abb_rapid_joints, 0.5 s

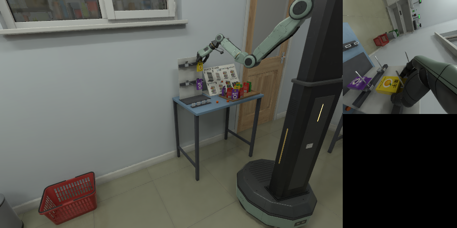R joints -26 35 89 29 -82 -83, 686 398 357, 60 14 -79, -23 97 0, 34, tips 20 20 149, 19 91 150, 8 54 76, -13 51 68. Torso joints 783. Base. Camera -875 985 622, 89 -16 -43, -21 -98 -8
MoveAbsJ [-25.9,35.4,89.1,29.1,-81.6,-83.0], vmax, fine, tool0;
g_MoveTo 34.1;
Set_thumb [19.5,19.7,148.6];
Set_index [19.5,91.4,150.3];
Set_middle [8.1,54.4,75.7];
Set_ring [-13.4,51.3,67.7];
Set_torso [783.1];
Set_base [0.0,0.0,0.0];

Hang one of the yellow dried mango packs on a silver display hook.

MoveAbsJ [-25.8,35.9,87.4,29.3,-80.3,-83.8], vmax, fine, tool0;
g_MoveTo 32.7;
Set_thumb [19.5,18.7,148.6];
Set_index [19.5,92.5,150.3];
Set_middle [8.1,53.6,76.4];
Set_ring [-13.4,51.0,67.9];
